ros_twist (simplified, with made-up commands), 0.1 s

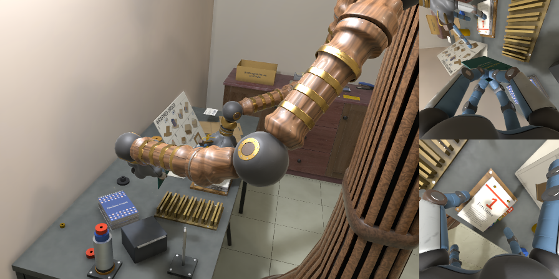R 495 -195 84, 17 -2 -98, 1 -100 2, 120, tips 0 -70 179, 142 0 161, 0 70 179, -141 0 161. L 644 92 226, 0 -75 -66, -74 44 -50, 3, tips 0 10 177, 11 0 177, -1 -12 177, -12 -1 177. Base. Camera 263 1052 878, 19 -87 -46, -97 -25 7

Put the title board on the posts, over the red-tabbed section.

right_twist: {linear: {x: -0.001, y: -0.003, z: 0.262}, angular: {x: -0.03, y: 0.07, z: 0.76}}
right_gripper: {position: 0.120}
right_thumb: {thumb_x: 0.000, thumb_y: 0.000, thumb_z: 0.000}
right_index: {index_x: 0.000, index_y: 0.000, index_z: 0.000}
right_middle: {middle_x: 0.000, middle_y: 0.000, middle_z: 0.000}
right_ring: {ring_x: -0.009, ring_y: 0.000, ring_z: -0.016}
left_twist: {linear: {x: -0.004, y: -0.010, z: -0.008}, angular: {x: -0.35, y: 0.65, z: 0.35}}
left_gripper: {position: 0.000}
left_thumb: {thumb_x: 0.000, thumb_y: 0.000, thumb_z: 0.000}
left_index: {index_x: 0.000, index_y: 0.000, index_z: 0.000}
left_middle: {middle_x: 0.000, middle_y: 0.000, middle_z: 0.000}
left_ring: {ring_x: 0.000, ring_y: 0.000, ring_z: 0.000}
cmd_vel: {linear: {x: 0.000, y: 0.000}, angular: {z: 0.00}}
